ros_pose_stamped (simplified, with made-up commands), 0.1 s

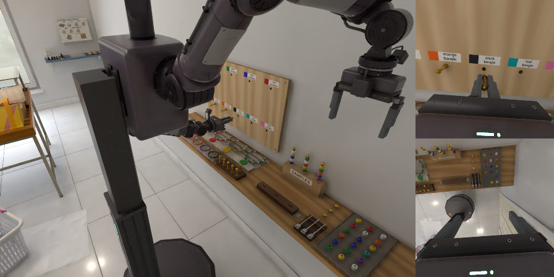R 370 -506 522, 0 0 -100, 0 -100 0, 110. L 596 245 167, 100 0 -1, 0 -100 0, 11. Base. Camera -214 -731 793, 48 71 -51, 82 -57 -2
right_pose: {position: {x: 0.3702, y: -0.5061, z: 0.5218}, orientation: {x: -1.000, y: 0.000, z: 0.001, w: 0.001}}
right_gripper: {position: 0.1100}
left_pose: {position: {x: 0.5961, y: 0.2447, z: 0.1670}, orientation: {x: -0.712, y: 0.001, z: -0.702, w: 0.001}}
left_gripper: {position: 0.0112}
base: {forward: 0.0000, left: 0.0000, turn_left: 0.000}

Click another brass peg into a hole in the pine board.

right_pose: {position: {x: 0.3701, y: -0.5058, z: 0.5219}, orientation: {x: -1.000, y: 0.000, z: 0.002, w: 0.001}}
left_pose: {position: {x: 0.6075, y: 0.2464, z: 0.1680}, orientation: {x: -0.709, y: 0.001, z: -0.706, w: -0.001}}
left_gripper: {position: 0.0002}
base: {forward: -0.0001, left: -0.0001, turn_left: 0.000}
